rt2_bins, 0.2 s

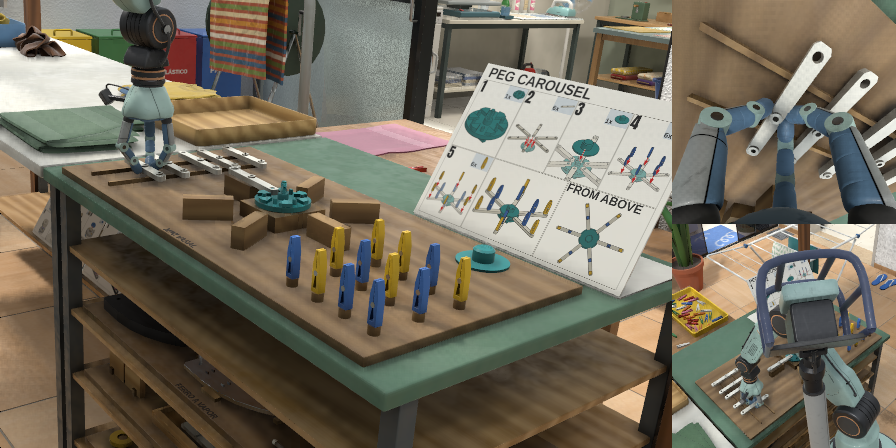R 417 101 874, 1 0 -100, 100 0 1, 10, tips 0 -20 147, 7 7 144, -7 6 144. Base. Camera -285 -1265 1302, 61 72 -32, 78 -63 8

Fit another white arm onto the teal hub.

0 128 128 133 128 128 128 255 128 128 128 129 127 128 127 127 128 128 128 128
